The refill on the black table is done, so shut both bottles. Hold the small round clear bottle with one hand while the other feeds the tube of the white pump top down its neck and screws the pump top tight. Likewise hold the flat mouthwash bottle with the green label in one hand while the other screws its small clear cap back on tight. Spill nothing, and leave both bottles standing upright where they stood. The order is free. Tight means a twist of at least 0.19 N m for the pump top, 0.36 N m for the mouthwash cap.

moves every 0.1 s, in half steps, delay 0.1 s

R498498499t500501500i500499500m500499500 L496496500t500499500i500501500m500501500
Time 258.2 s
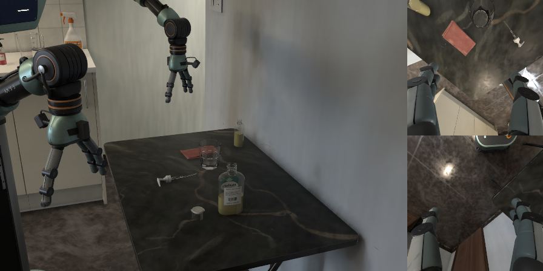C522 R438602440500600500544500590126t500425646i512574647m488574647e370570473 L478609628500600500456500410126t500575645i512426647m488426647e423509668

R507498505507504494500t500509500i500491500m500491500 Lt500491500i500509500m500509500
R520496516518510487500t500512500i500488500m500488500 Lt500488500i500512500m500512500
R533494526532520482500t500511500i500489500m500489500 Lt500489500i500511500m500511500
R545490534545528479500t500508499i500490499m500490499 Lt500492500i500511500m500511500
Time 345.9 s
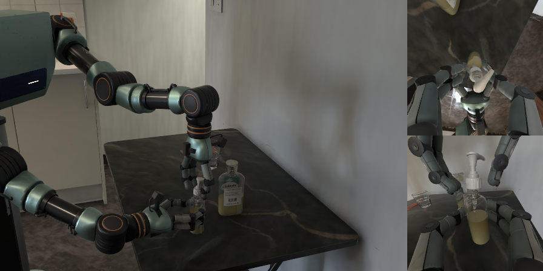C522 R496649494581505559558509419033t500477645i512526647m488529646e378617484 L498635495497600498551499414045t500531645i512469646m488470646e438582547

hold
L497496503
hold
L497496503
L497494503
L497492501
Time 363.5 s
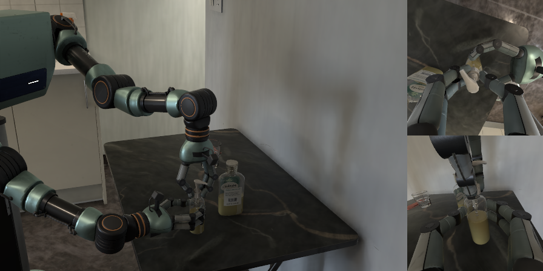C522 R496649494581505559558509419033t500477645i512526646m488529646e378618484 L497637495498600498409497458012t500514645i512484646m488484646e437584547

L496498505497602497500
L496498505496602499500
L496496505496600499500
L498498506497604497500t500477488i500518492m500519492
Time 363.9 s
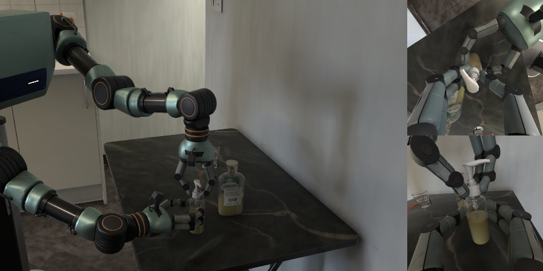C522 R496648494581505559558509419033t500477645i512526646m488529646e378618484 L497637495498600498404499528012t500514645i512484646m488484646e437585548

L498498506499602497500i500519492
L498498506499602497500t500475487i500520492m500521491
L499496504499604497500
L500498504497604497500
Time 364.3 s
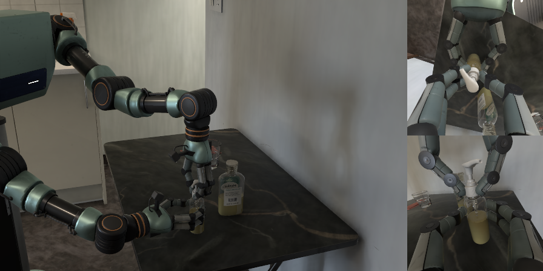C522 R496649494581505559558509419033t500477645i512526646m488528646e378618484 L497637496498600498447501585012t500514645i512484646m488484646e436586548

L500498504496602499500
L500498504498602499500
L499496502499604497500
L499496502497602497500
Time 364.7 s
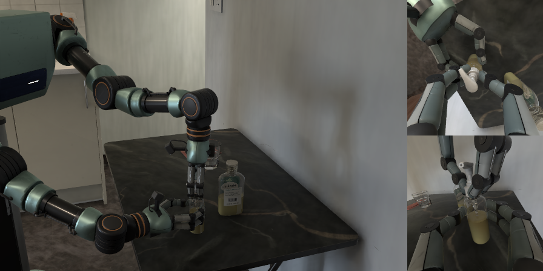C522 R496649494581505559558509419033t500477645i512526646m488528646e378618484 L498637496497600497518503598012t500514645i512484646m488484646e437585548

L499498502497602497500i500522490
L499498502499604497500
Rt500528487m500480494 L499498502499600497500
R497496501500500500500 L497498503500470500500m500518492
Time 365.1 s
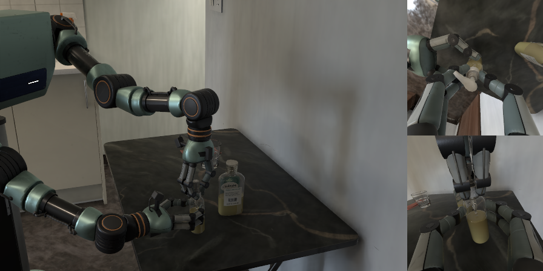C522 R496649494581505558558509419033t500475646i512524645m488527646e377618484 L498637496497600497578504562012t500513645i512483647m488486646e438584548

hold
hold
hold
hold
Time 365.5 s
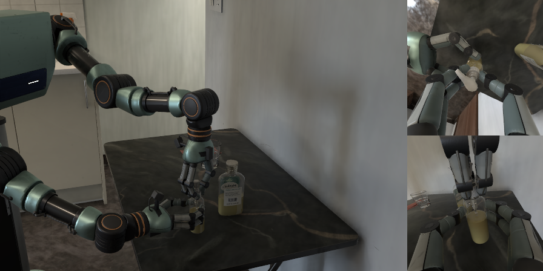C522 R496648495581505558557509419033t500476645i512525646m488527646e377618485 L498637496498600497569504572012t500513645i512483646m488486646e438585548

hold
hold
hold
hold
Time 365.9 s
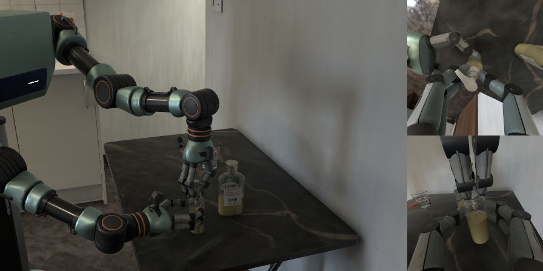C522 R496649494581505558558509419033t500476645i512525646m488527646e377618484 L498637496498600497570504572012t500513645i512483646m488486646e438584548

hold
Lt500486494i500513495m500510496
Lt500499500i500501500m500501500
Lt500501500i500499500m500499500
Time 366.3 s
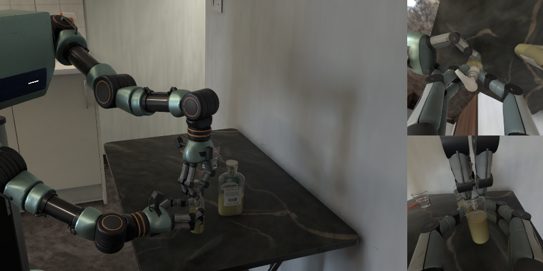C522 R496649494581505558558509419033t500476645i512525646m488527646e377618484 L498637496498600497570504572012t500514645i512483647m488486646e438584548

Lt500502500i500498500m500498500
Lt500503500i500497500m500497500
Lt500508500i500493500m500493500
Lt500516500i500485500m500484500
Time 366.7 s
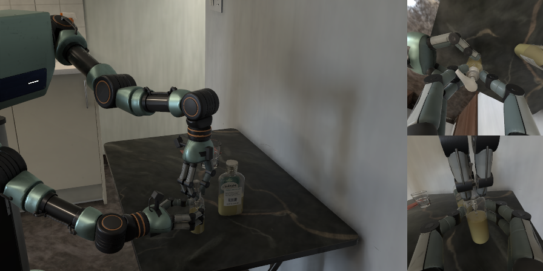C522 R496649494581505558558509419033t500476645i512525646m488527646e377618484 L498637496498600497570504572018t500517645i512480647m488483646e438584548

Li500489500m500483500
Li500495500m500491500
Lt500503500m500498500
R495488496 L494488498497506501500m500502500
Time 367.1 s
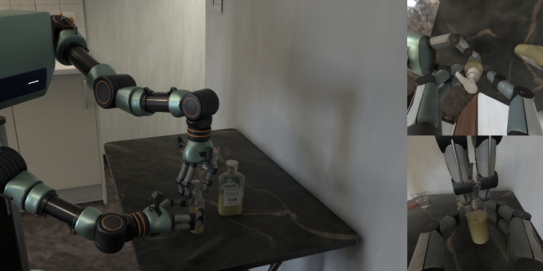C522 R496648494581505558558509419033t500476645i512525646m488527646e377618484 L498637496498600497570504572047t500531646i512468647m488467647e438585548

R488470487497500501500 L488470487495518502500
R483454478495500502500 L483452478490528503500
R480446473493498502500 L481446476489530502500
R480446473 L481448478490530503500
